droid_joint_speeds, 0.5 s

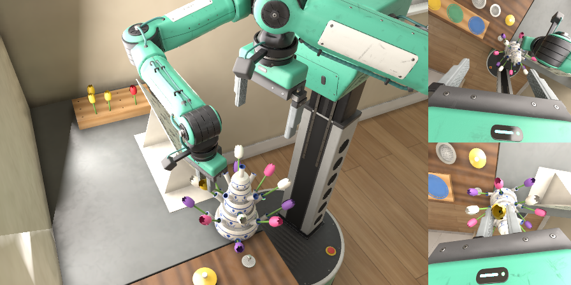R joints 80 13 -87 89 85 -91 76, 551 39 1111, -9 0 -100, 1 -100 0, 24. L joints 117 40 -89 100 -67 103 -117, 541 181 1419, 1 -1 -100, 0 -100 1, 110. Torso joints 832. Base. Camera 988 508 1862, -51 -52 -69, -73 69 2

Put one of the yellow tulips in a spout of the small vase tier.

[-0.07, 0.01, -0.04, 0.07, -0.07, 0.05, 0.06, 0.80, 0.00, 0.00, 0.00, 0.00, 0.00, 0.00, 0.00, 0.00, 0.000, 0.000, 0.000, 0.000]
